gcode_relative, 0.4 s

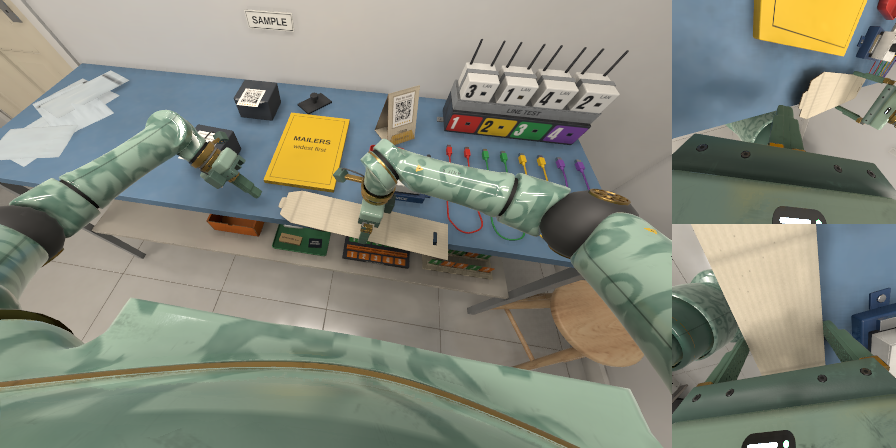R 449 -15 828, 2 6 -100, 100 -6 1, 103. L 467 279 859, -5 -64 -76, -5 -76 65, 0. Base. Camera 128 11 1365, 48 8 -87, 16 -99 0

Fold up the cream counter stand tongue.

T1 G91 G1 X0.8 Y14.5 Z-3.1 A0.0 B0.0 C0.0 S100.1
T2 G91 G1 X-1.0 Y-4.5 Z-13.4
